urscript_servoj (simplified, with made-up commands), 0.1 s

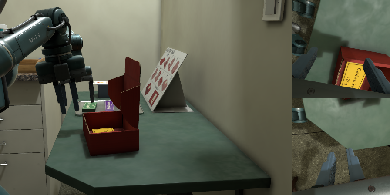R joints 109 57 -77 120 106 -104 -33, 377 -219 983, 16 3 -99, 97 15 16, 21. L joints 132 37 -117 121 -65 75 -8, 370 133 913, 8 1 -100, 99 15 8, 85. Torso joints 245. Base. Camera 467 -985 1185, 13 96 -23, 99 -13 1
right: servoj([1.9026, 0.9999, -1.3500, 2.0982, 1.8522, -1.8114, -0.5773])
right: rq_move(206)
left: servoj([2.3056, 0.6534, -2.0368, 2.1140, -1.1431, 1.3095, -0.1420])
left: rq_move(59)
set_torso([0.245])
set_base([0.000, 0.000, 0.0000])

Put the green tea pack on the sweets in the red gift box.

right: servoj([1.9020, 0.9997, -1.3508, 2.0999, 1.8508, -1.8112, -0.5759])
left: servoj([2.3286, 0.8747, -2.1020, 2.1485, -1.1845, 1.3957, -0.3385])
